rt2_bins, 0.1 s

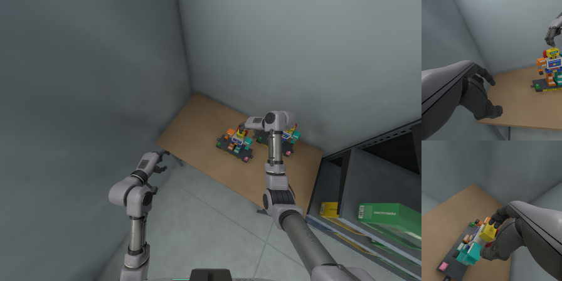R 567 -203 286, -1 1 -100, 48 88 0, 56, tips 15 11 124, 24 82 126, 5 82 126, -11 40 66, -27 38 60. L 404 215 331, 31 -29 -91, -94 7 -34, 32, tips 15 -14 124, 23 -78 126, 5 -43 74, -11 -40 66, -27 -38 59. Base. Head 0 66. Camera 219 0 980, 41 0 -91, 0 -100 0

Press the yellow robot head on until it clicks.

0 128 128 128 128 128 128 106 128 128 128 128 128 128 128 128 128 128 128 128 128 128 128 128 128 128 128 128 128 171 128 128 128 128 128 128 128 128 128 128 128 128 128 128 128 128 128 128 128 128
